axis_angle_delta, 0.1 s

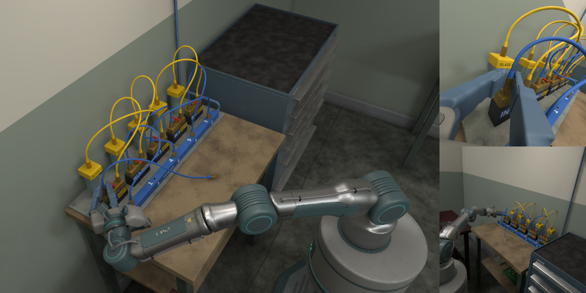R 807 322 111, 74 -68 0, -68 -74 0, 12. Base. Camera 175 866 1051, 30 -65 -70, -90 -44 3

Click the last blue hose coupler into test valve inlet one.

position: -0.1 0.0 -1.2; rotation: 0.63 0.78 -0.01 1.0; gripper: 0.6
base: 0.0 0.0 0.0
